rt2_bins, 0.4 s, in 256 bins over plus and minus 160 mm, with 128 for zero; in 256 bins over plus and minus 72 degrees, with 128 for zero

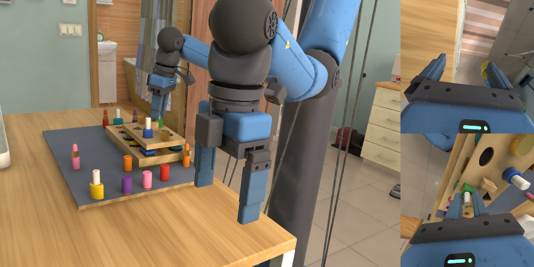R 330 -201 125, 9 -11 -99, 78 63 0, 27. L 505 385 185, 0 0 -100, 0 100 0, 94. Base. Camera 761 705 409, -52 -79 -32, -85 53 7

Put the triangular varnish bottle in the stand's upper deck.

0 130 116 156 127 128 130 182 128 128 128 128 128 128 0 128 128 128
